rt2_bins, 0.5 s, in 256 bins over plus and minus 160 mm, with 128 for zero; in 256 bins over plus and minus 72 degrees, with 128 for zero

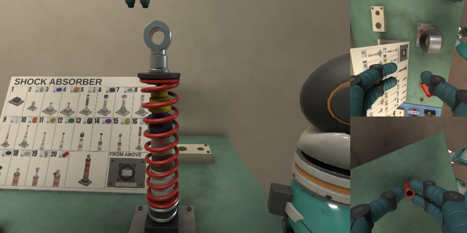R 375 57 33, 1 -1 -100, -90 -44 -1, 7, tips 0 -14 145, 12 9 147, -12 11 146. L 316 300 394, 8 10 -99, -72 -69 -13, 33, tips 0 26 145, 12 -24 146, -12 -24 146. Base. Head 46 17. Camera 173 67 290, 67 69 -29, 72 -70 0

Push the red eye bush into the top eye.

0 128 128 150 128 128 128 255 128 129 128 128 128 128 128 128 128 128 128 128 128 128 128 188 128 128 128 128 128 128 128 128 128 128 128 128 128 128
